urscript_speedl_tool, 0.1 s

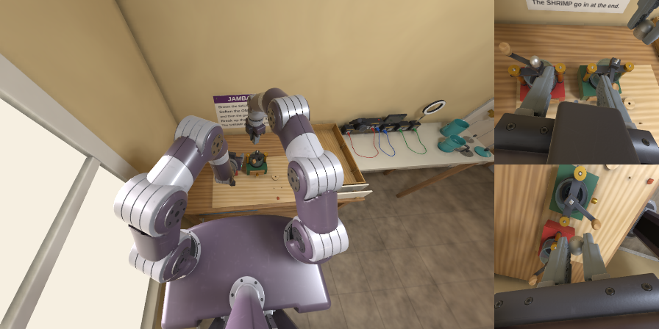R 37 653 549, 0 100 -1, 57 -1 -82, 20. L -59 687 475, 13 57 81, 99 0 -16, 60. Base. Camera 1844, 0 85 52, 100 0 0

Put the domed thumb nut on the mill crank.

speedl(in_tool([0.059, -0.001, 0.140, -0.02, -0.01, -1.71]), a=5) # right
rq_move(235) # right
speedl(in_tool([-0.093, 0.205, 0.081, -0.28, 0.01, 0.13]), a=5) # left
rq_move(92) # left
set_base([0.000, 0.000, 0.00])
